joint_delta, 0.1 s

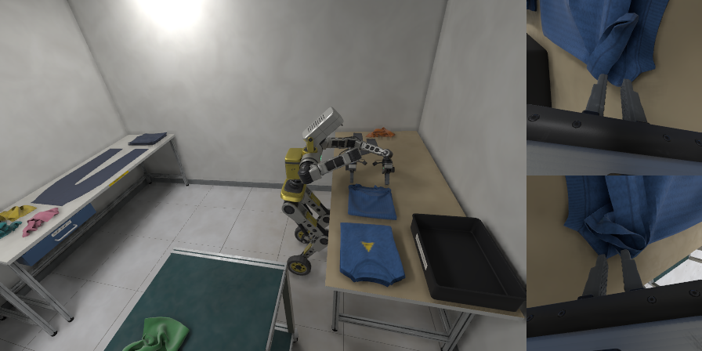R joints 109 -19 -113 83 -66 96 -89, 323 48 853, 2 -52 -85, 3 -85 52, 20. L joints 76 31 -79 69 -65 64 -150, 554 55 849, 2 -70 -72, -3 71 -70, 20. Torso joints 312. Base. Camera 269 -1495 1913, -31 78 -54, 95 29 -13

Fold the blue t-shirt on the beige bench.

R531562543563503474508500 L570486464521455546582500 B500500500
